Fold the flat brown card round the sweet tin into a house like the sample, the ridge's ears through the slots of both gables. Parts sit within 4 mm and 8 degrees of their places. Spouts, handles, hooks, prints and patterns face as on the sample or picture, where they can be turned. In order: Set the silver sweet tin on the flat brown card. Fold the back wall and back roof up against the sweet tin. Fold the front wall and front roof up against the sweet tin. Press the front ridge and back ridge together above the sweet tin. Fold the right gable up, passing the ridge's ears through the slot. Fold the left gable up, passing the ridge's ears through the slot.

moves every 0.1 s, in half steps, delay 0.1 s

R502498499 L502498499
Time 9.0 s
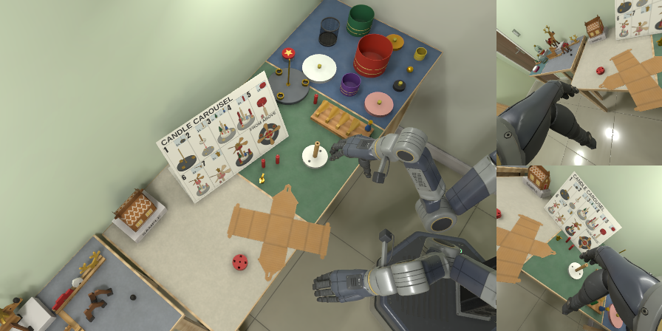C564 R560781383498600499415499553096t515488623i521606624m504606625r487607622l472604602e621793350 L545784299496600504600504501096t515512623i521394624m504394625r487393622l472396602e617792317

B503498500
B511493501
B522487503
B533481504
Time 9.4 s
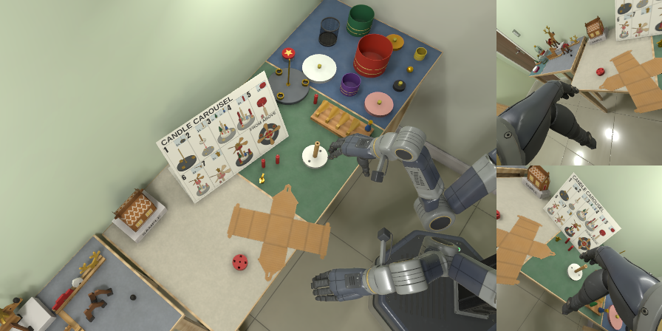C564 R558780385498600499415499552096t515488623i521606624m504606625r487607622l472604602e619792351 L543783300496600504600504501096t515512623i521394624m504394625r487393622l472396602e615792319

B542476504
B547473505
B550472505
B550471505
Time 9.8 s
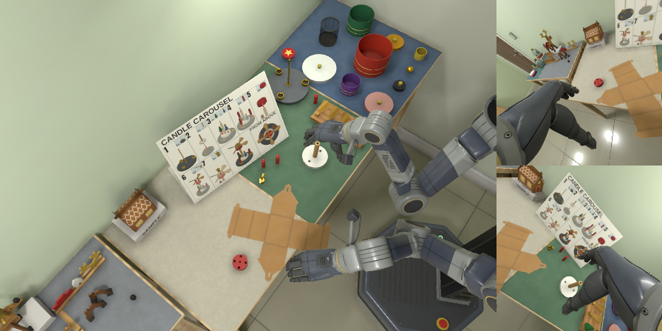C564 R539781398499600498414500551096t515488623i521606624m504606625r487607622l472604602e603792363 L525784313496600504600504503096t515512623i521394624m504394625r487393622l472396602e599792331

B548472505
B544475505
B538479504
B529483503
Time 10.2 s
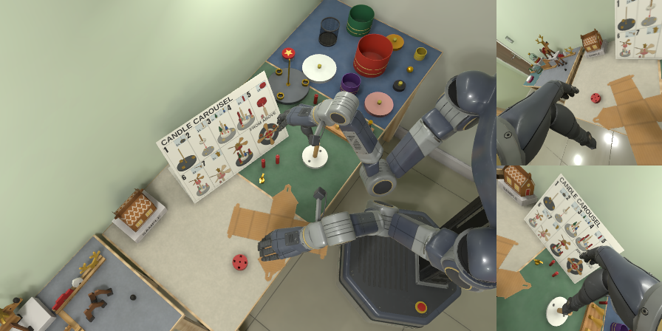C564 R519781412499600498413500550096t515488623i521606624m504606625r487607622l472604602e583792378 L507784326496600504600504504096t515512623i521394624m504394625r487393622l472396602e580792346

B518489502
B507495501
hold
hold
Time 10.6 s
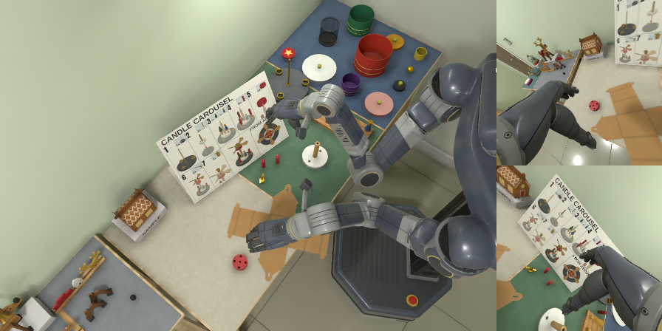C564 R513781416499600498413500549096t515488623i521606624m504606625r487607622l472604602e575793384 L501784331496600504600504505096t515512623i521394624m504394625r487393622l472396602e572792352

hold
hold
hold
hold
